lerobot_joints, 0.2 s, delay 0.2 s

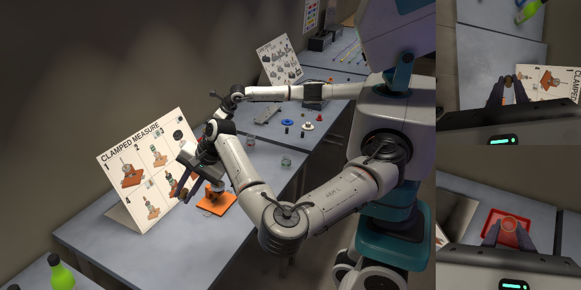R joints 71 15 -65 44 -130 59 24, 765 -183 82, 56 4 -83, 8 -100 0, 41. L joints 82 66 -71 110 -112 86 140, 538 356 213, 46 10 -88, 88 11 47, 24. Torso joints 389. Base. Camera 64 990 871, 41 -74 -53, -88 -47 -3
{"right_j1.pos": 71.3, "right_j2.pos": 15.1, "right_j3.pos": -65.0, "right_j4.pos": 44.2, "right_j5.pos": -130.3, "right_j6.pos": 58.5, "right_j7.pos": 24.4, "right_grip.pos": 32, "left_j1.pos": 81.8, "left_j2.pos": 66.0, "left_j3.pos": -71.0, "left_j4.pos": 109.9, "left_j5.pos": -112.2, "left_j6.pos": 85.8, "left_j7.pos": 139.8, "left_grip.pos": 19, "t1.pos": 389.0, "forward.pos": 0.0, "left.pos": 0.0, "turn_left.pos": 0.0}

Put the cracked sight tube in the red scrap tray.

{"right_j1.pos": 68.7, "right_j2.pos": 13.0, "right_j3.pos": -65.7, "right_j4.pos": 39.3, "right_j5.pos": -130.7, "right_j6.pos": 53.5, "right_j7.pos": 23.1, "right_grip.pos": 28, "left_j1.pos": 81.8, "left_j2.pos": 66.0, "left_j3.pos": -71.0, "left_j4.pos": 110.0, "left_j5.pos": -112.2, "left_j6.pos": 85.8, "left_j7.pos": 139.8, "left_grip.pos": 0, "t1.pos": 389.0, "forward.pos": -0.3, "left.pos": 0.0, "turn_left.pos": 0.0}
